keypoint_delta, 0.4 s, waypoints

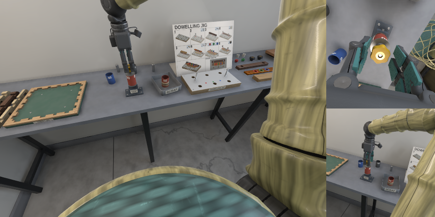R -167 287 546, 0 100 0, 31 0 -95, 49. Camera 454, 0 74 68, 100 0 0

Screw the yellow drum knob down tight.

R499501500462500468542500535
